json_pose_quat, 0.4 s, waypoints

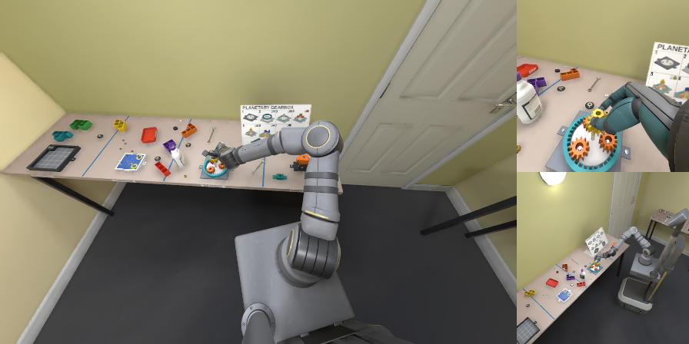R 558 226 106, 26 57 -78, 92 -38 3, 5, tips 14 27 104, 14 51 105, 5 38 52. Base. Camera 10 143 716, 55 -13 -82, -23 -97 0
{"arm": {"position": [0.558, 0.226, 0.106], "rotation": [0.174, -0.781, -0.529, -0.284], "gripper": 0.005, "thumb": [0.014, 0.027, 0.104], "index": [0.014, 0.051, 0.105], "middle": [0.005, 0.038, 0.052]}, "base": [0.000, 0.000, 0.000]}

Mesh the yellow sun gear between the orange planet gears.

{"arm": {"position": [0.561, 0.231, 0.081], "rotation": [0.178, -0.767, -0.550, -0.279], "gripper": 0.000, "thumb": [0.016, 0.044, 0.098], "index": [0.016, 0.036, 0.099]}}
